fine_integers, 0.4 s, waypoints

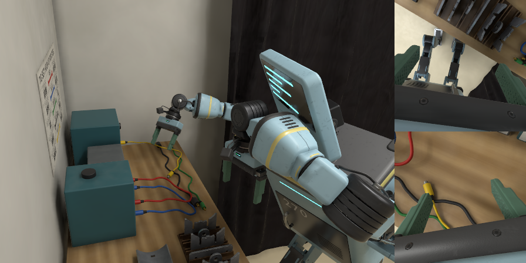R 255 -680 973, 56 21 -80, 34 -94 -1, 85. L 359 -69 1132, 0 0 -100, 0 -100 0, 110. Base. Camera 898 439 1615, -55 -73 -41, -81 58 4
25502,-67958,97280,-28337,-4897,-9405,8466,35912,-6921,113164,31411,24,-8,11000,0,0,0

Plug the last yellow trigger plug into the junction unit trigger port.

22947,-60755,95756,-26816,-7994,-9044,8466,35926,-6925,113221,31407,25,2,11000,4,2,3
